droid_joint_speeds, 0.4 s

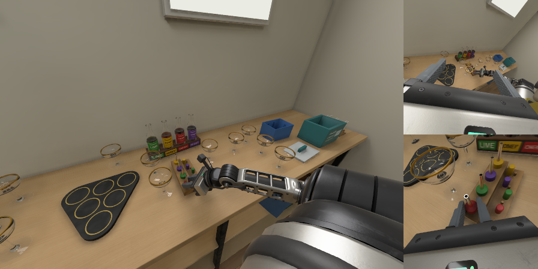R joints -17 52 -9 120 -143 33 9, 430 -264 49, 74 32 -59, 40 -92 0, 27. L joints 116 84 -60 112 -45 68 3, 344 237 568, 52 -78 -33, -78 -60 19, 110. Torso joints 482. Base. Head -42 32. Camera 107 -60 527, 63 -56 -53, -67 -75 0

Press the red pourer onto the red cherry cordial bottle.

[0.03, 0.36, 0.28, 0.10, 0.33, 0.14, 0.19, 0.99, 0.00, -0.01, 0.00, -0.01, 0.00, 0.01, 0.01, 0.00, -0.002, 0.000, 0.000, 0.000, 0.00, 0.00]
